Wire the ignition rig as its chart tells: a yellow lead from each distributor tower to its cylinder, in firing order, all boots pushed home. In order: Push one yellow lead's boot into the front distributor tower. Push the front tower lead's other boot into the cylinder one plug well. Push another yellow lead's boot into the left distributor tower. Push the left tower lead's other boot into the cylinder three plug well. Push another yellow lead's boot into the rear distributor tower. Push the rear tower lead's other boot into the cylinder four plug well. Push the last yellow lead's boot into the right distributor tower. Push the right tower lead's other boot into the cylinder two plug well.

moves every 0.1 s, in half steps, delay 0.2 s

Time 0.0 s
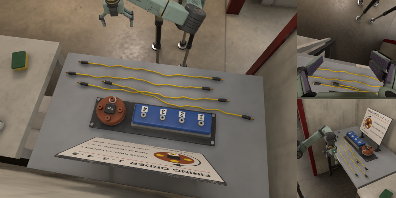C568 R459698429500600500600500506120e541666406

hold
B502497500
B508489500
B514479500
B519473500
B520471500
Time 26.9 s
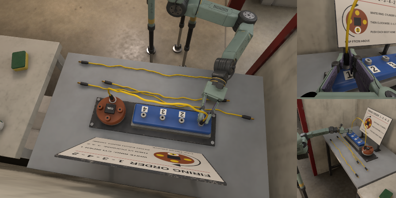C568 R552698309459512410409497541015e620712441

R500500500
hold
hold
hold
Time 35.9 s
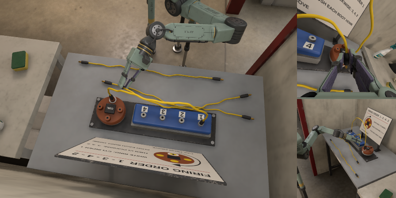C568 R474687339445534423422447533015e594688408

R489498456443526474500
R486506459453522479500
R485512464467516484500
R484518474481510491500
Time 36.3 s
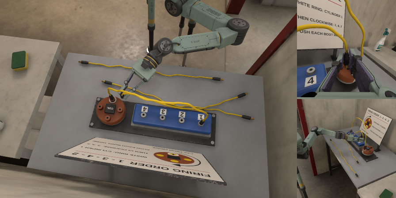C568 R473686329434513426425486565015e596692408

R486518483493504497500
R490514490
R494512495500500500500
hold
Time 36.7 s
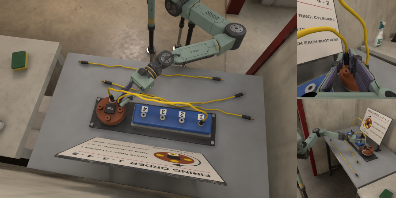C568 R469690324430508429429498570015e594697406

R499502498
hold
hold
hold
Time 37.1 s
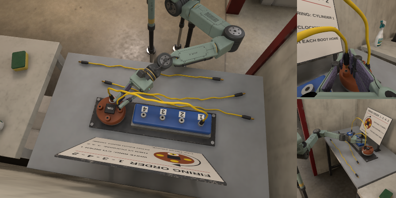C568 R469691324430508429429498570015e593698405

hold
hold
R500504500
R500510500497500500500
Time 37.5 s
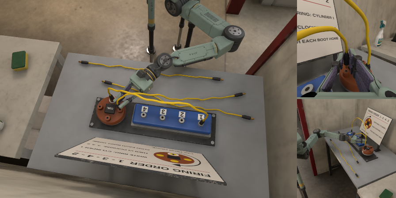C568 R469691324430508429429498570015e593698405

R500512500
R499512498e499532496
R500510500
R500512500
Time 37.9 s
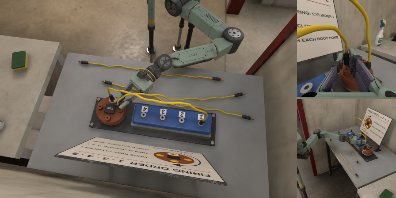C568 R469693324430507429429499571015e593702405

R500512500
R500512500
R500512500e498526497
R499516498e495534496
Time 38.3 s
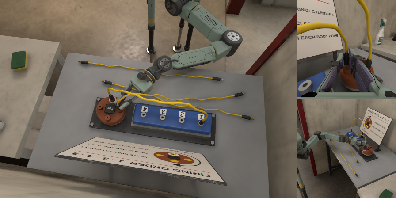C568 R469695324430507429429499571015e593706404

R499518498e496530498
R500514500e497522500
R499518498e500514500
R499522498e500506500
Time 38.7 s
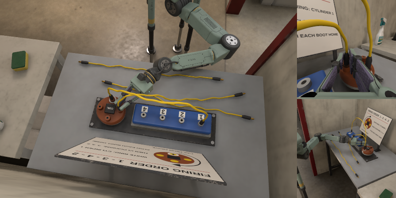C568 R469697324430506429429499570015e592713404

R499524498
R499528498
R499532498
R499526498
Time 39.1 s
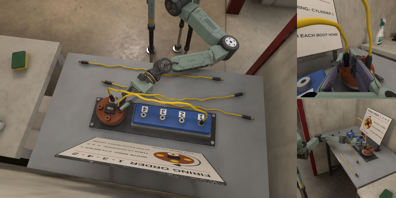C568 R469699324429504429429499571015e592715404

hold
hold
R499518498
R499510498
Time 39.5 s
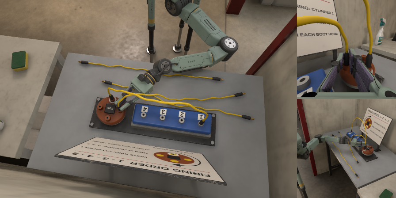C568 R469699324429504429429499571015e592717404

R499502498
R500496500
R500496500
hold
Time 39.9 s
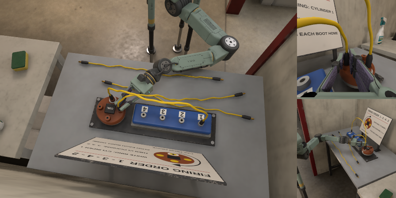C568 R469699324430507429429499571015e592713404

hold
R500498500498500501518
R500500500
hold
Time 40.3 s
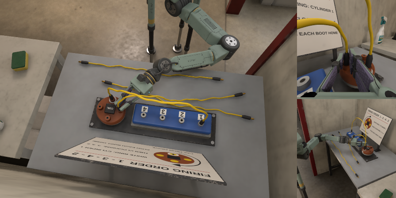C568 R469698323430507429429499571016e592713404

hold
hold
hold
R506498505
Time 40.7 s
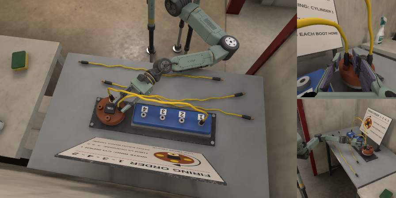C568 R469699323430506429429499571033e592714404

R514494512502500499500
R528488522502498496500e527470518
R540482533505494494500
R558474545510492490500e549422549
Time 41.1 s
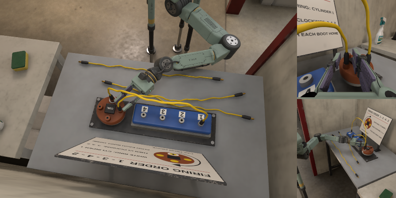C568 R472697326430508429429499570033e595711406

R573470552519488485500e554386567
R587464558524482478500e548352589
R593468559528478470500e535346602
R598476553529482468500e527398594
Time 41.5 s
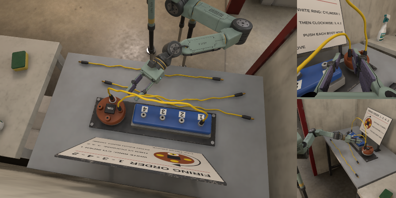C568 R487691337439523424422499563033e606689420

R603486545529490465500e527466567
R612504534528500460500e528496554
R616518526526510457500e526504548
R619528517523516457500e522510538
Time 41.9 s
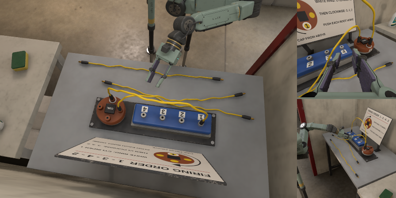C568 R509688348455553428418508557033e612677437

R625534510525522456500
R626538505525524456500
R629538503525524456500
R628536501529524458500
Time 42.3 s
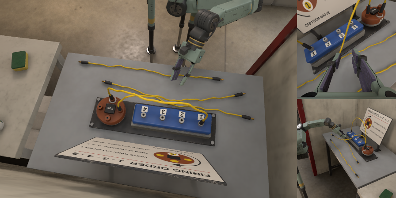C568 R536695351467577445432521570033e616679444

R629534495530524459500
R628534491531524461500
R630534487534524461500
R626530485535524463500
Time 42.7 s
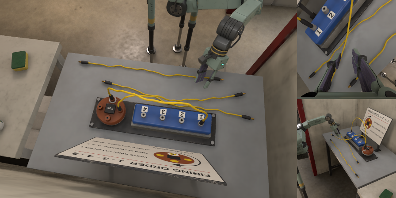C568 R563702351484593468453521586033e615677444

R627530482534524464500
R613526484530522467500e469478463
R597522488525518470500e472478471
R570514492518512477500
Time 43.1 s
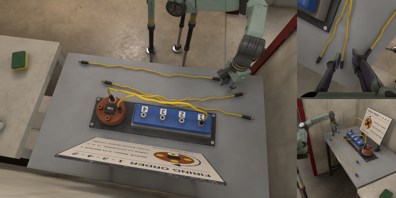C568 R592709348506600496475505597033e610673436

R546510492511508485500
R524508496
R508506497
R502504499
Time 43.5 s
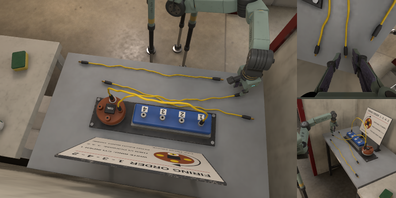C568 R600711347515599503480500598033e607672432

R500504500
hold
hold
hold
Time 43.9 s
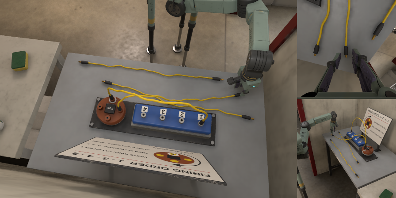C568 R601712347515599503480500598033e607672432

hold
R500510500
R502524499
R503538498
R503544498500498500500
R502542499
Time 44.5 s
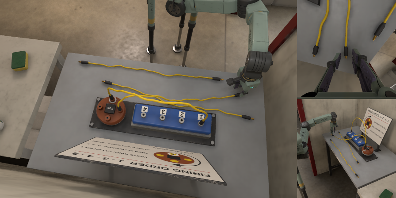C568 R601715347515599503480500598033e608674432

R500536500
R501526502
R501516502
R500508500
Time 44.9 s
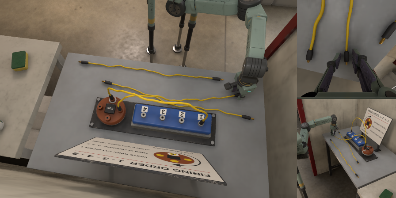C568 R601724347515599503479500598033e610678432

hold
R500502500500500500467
hold
hold
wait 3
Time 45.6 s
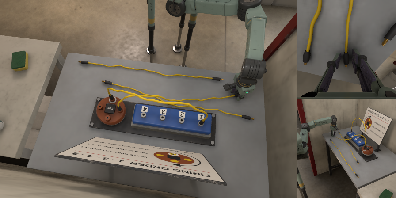C568 R601725347515599503479500598032e610678433

hold
hold
hold
hold
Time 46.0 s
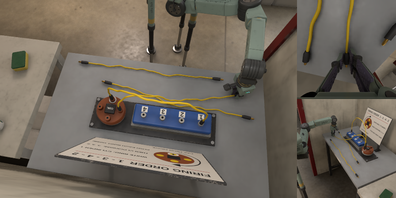C568 R601725347515599503479500598016e610678433

hold
hold
R499490498
R499476498
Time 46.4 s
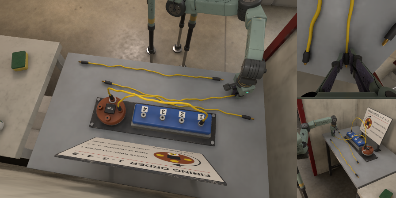C568 R601725347515599503479500598015e610678433

R497458500
R496444501500500503500
R484432499494498509500
R469430495489498515500
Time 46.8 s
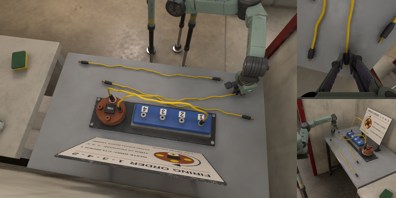C568 R601717347514599503479501598015e609675432

R455438492483496524500
R442444490477496533500
R433450488473496538500
R428452487473494541500
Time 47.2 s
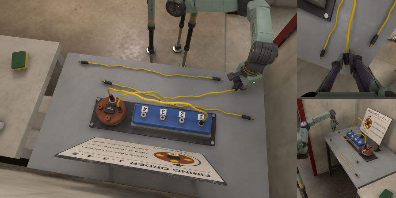C568 R592703345498599490476509597015e609672435

R422456486471490542500
R417460483472488544500
R409466478475484544500
R401472474476478546500
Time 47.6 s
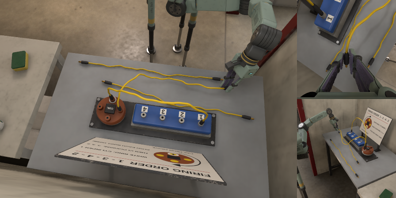C568 R575693342471590468465521591015e614678439

R393478470477474548500
R389482468480470548500
R384484467481468550500
R385484465481468550500
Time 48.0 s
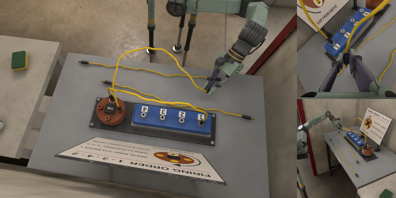C568 R553688335452570447441519579015e617686440

R392486464480472548500
R396490463477476548500
R408498459475484542500
R421504460474492536500
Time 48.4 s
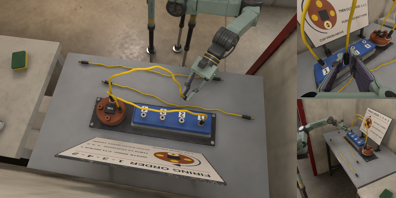C568 R529685327446543428422505562015e616688438

R444514461477498526500
R459522465481502518500
R470526472489502508500
R481524479495502503500
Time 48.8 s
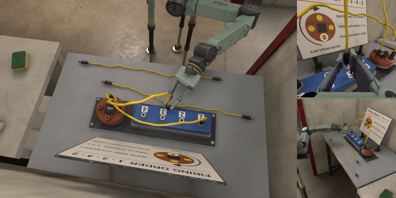C568 R516687318442519421419499559015e614696430

R491518487
R494512492
hold
R499504498
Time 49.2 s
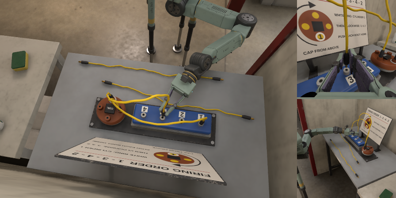C568 R513691315441516421420499560015e612701426

hold
hold
hold
hold
